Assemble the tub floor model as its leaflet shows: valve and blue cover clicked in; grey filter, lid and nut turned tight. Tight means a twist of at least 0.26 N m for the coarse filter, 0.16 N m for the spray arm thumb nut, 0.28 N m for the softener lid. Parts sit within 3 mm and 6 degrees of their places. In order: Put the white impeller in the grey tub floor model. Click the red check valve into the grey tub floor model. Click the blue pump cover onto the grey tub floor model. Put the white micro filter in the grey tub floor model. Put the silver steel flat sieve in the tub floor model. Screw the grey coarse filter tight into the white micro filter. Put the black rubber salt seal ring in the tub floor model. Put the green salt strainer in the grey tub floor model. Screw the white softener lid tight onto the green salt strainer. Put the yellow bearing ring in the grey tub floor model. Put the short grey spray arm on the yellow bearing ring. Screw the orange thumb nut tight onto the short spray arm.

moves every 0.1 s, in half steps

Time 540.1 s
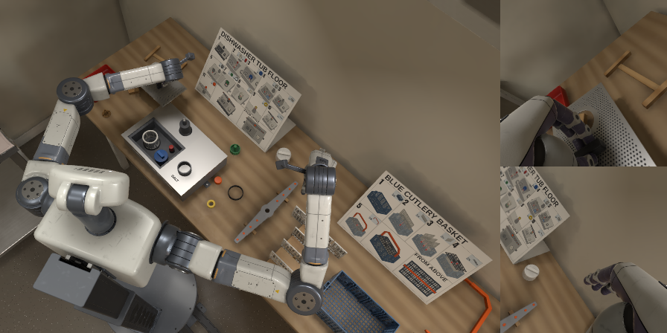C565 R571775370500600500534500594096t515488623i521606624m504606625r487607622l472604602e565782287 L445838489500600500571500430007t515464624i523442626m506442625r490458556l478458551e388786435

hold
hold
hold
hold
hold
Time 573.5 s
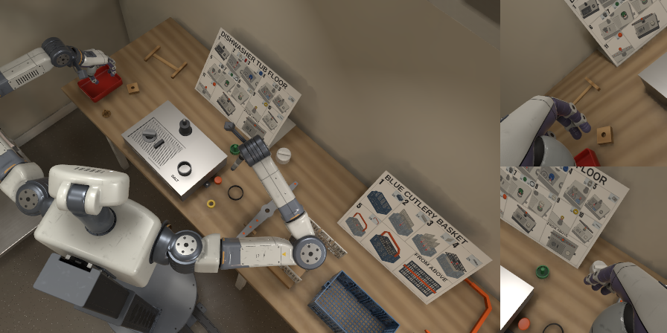C565 R523805396467594494561526575096t515488623i521606624m504606625r487607622l472604602e568787318 L396816478500600500426500433046t515484624i524422625m506423625r490460566l479461559e317769407

R454516505495510493500e496456533
R462516502497512488500e494450531
R470516498496512486500e493450527
R477516495496514486500e492448521
R485514492497514488500e490452517
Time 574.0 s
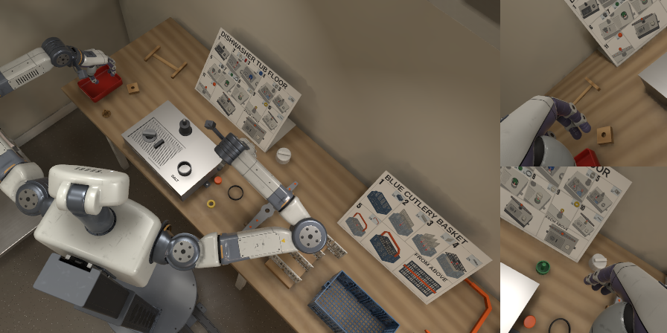C565 R514809396476597494571522567096t515488623i521606624m504606625r487607622l472604602e567775325 L396816478500600500426500433046t515484624i524422625m506423625r490460566l479461559e317769407

R491512491498514486500e489450513
R497512488500516486500e489450507
R503510488500516486500e489454505
R507510487500516486500e488454503
R511508487500514486500e486456502
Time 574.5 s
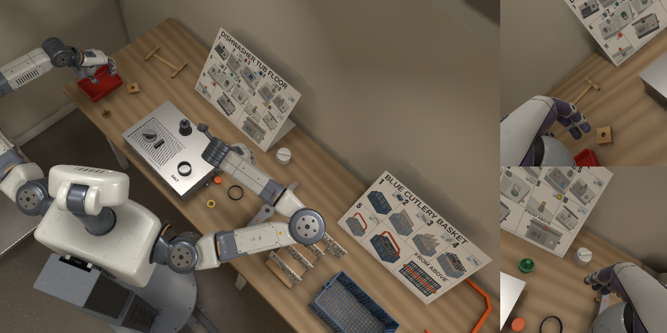C565 R514812393487599497581513557096t515488623i521606624m504606625r487607622l472604602e564763327 L396816478500600500426500433046t515484624i524422625m506423625r490460566l479461559e317769407

R513506486501514488500e488460497
R513504486501514488500e488462497
R513502488501512490500e488466497
R513502488501510490500e490472497
R513500490501510492500e491474495
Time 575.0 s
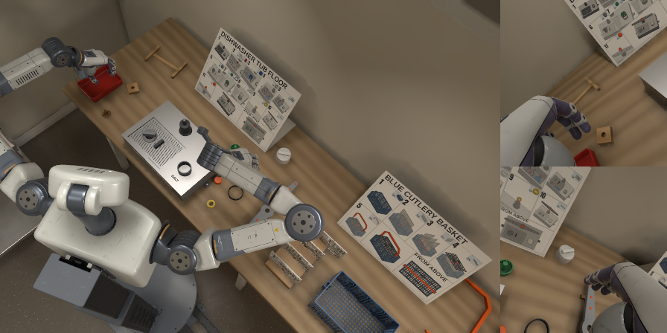C565 R518813390496600499588504548096t515488623i521606624m504606625r487607622l472604602e561755326 L396816478500600500426500433046t515484624i524422625m506423625r490460566l479461559e317769407

R511500491503508494500e493480493
R509500493502506496500e495486495
R505500495502504496500e498490496
R504500498e496494500
hold
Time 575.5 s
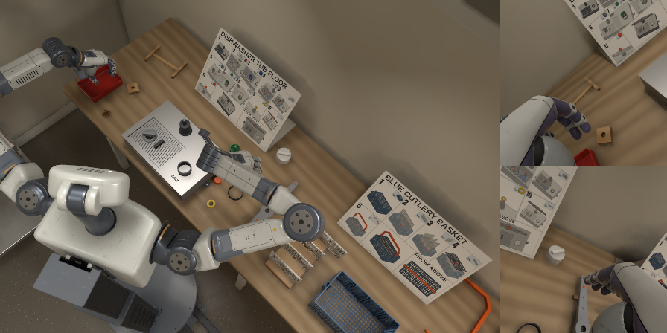C565 R520814389500600500590500543096t515488623i521606624m504606625r487607622l472604602e560751325 L396816478500600500426500433046t515484624i524422625m506423625r490460566l479461559e317769407

hold
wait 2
Rr500497501
Ri501500500m501500500r500476499l501488505
Ri502500500m502500500r501442481l504457504
Ri502500500r502442455l507438480
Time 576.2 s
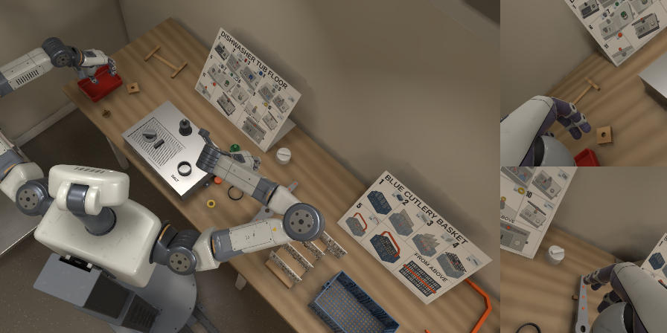C565 R520813389500600500590500543096t515488623i523605624m505606625r488559611l474572608e560751325 L396816478500600500426500433046t515484624i524422625m506423625r490460566l479461559e317769407

Rr502465452l505453456
Rr501491470l502481458
Rl501499480
Rl500501493
R500506502500494500500t500508501i500489501m500492500r501501495l501501497
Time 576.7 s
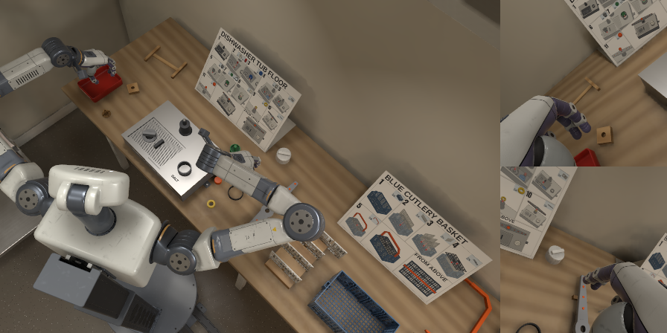C565 R520814389500600500590500543096t515488623i523605625m506606625r490539570l478539561e560751325 L396816478500600500426500433046t515484624i524422625m506423625r490460566l479461559e317769407

R503520506500476500500t500512501i500485501m500488500
R505538511500454500500t500514501i501487500m500488500
R510554519500436502500t500505500i501496500m500490500
R513564523500422502500t500505500i500498500m500495500
R512570513500414500500i500498500m501500500l500500499
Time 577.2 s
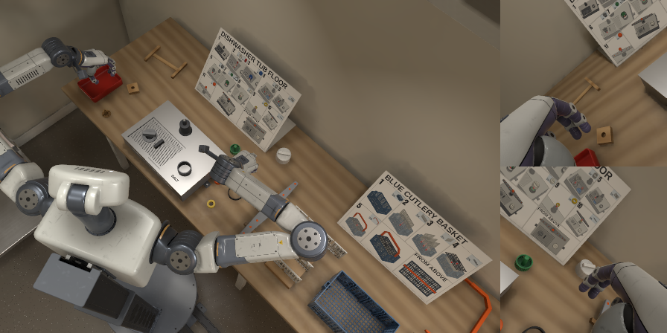C565 R522825393499600499559501581072t515503624i524589625m506590625r491540566l479539560e565764316 L396816478500600500426500433046t515484624i524422625m506423625r490460566l479461559e317769407

R506570497500412500500t500511500i499494500m500497500r500500499l500500498e519604403
R496570482502410500500t500501500i500499500m500498500r499500500l500499500
R489570477502410500500i500502500
R488572479502410502500r500500501l500500501
R490572487502412502500i500501500
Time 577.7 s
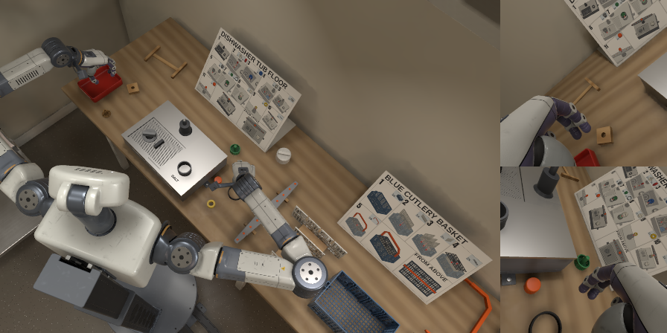C565 R520843389500600499486501599069t515505624i524589625m506588625r490540566l479539560e567783296 L396816478500600500426500433046t515484624i524422625m506423625r490460566l479461559e317769407

R497572494502416502500
R500568498502426502500
R502564500500450502500e507506525
R500554500500470500500e507506523
R500532500
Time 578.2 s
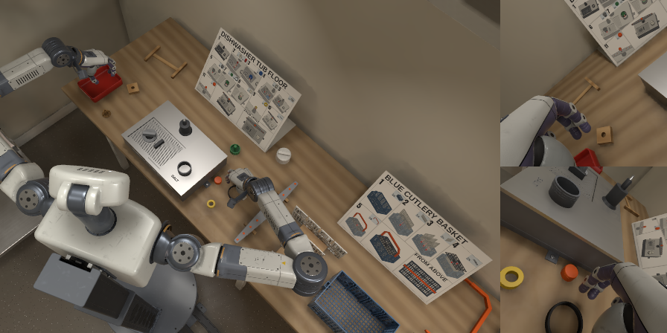C565 R520858389500600499442501582069t515505624i524589625m506588625r490540566l479539560e567785299 L396816478500600500426500433046t515484624i524422625m506423625r490460566l479461559e317769407

R500510500
hold
hold
R498518500
R498534502
